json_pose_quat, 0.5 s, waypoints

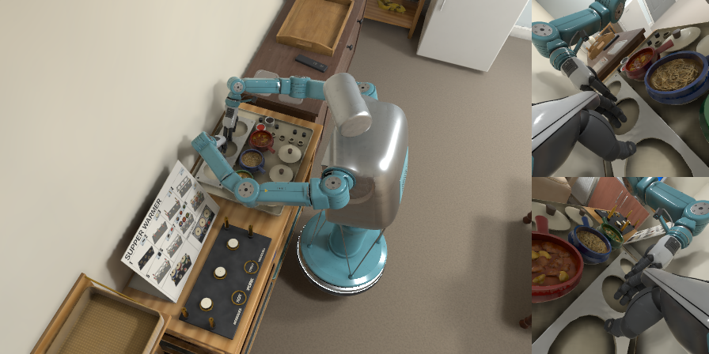R 628 -57 55, 0 0 -100, 0 100 0, 37, tips 15 20 125, 24 73 125, 6 72 125. L 629 67 56, 0 0 -100, 0 100 0, 37, tips 15 -21 124, 24 -73 125, 7 -73 126. Base. Camera 97 1104 1579, 17 -54 -82, -94 -34 3
{"right": {"position": [0.628, -0.057, 0.055], "rotation": [0.001, -0.001, 1.000, 0.001], "gripper": 0.037, "thumb": [0.015, 0.020, 0.125], "index": [0.024, 0.073, 0.125], "middle": [0.006, 0.072, 0.125]}, "left": {"position": [0.629, 0.067, 0.056], "rotation": [0.002, -0.001, -1.000, -0.001], "gripper": 0.037, "thumb": [0.015, -0.021, 0.124], "index": [0.024, -0.073, 0.125], "middle": [0.007, -0.073, 0.126]}, "base": [0.000, 0.000, 0.000]}

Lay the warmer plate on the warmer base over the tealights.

{"right": {"position": [0.628, -0.058, 0.028], "thumb": [0.015, 0.020, 0.124], "middle": [0.006, 0.073, 0.125]}, "left": {"position": [0.629, 0.067, 0.028], "index": [0.024, -0.072, 0.125], "middle": [0.007, -0.073, 0.125]}}
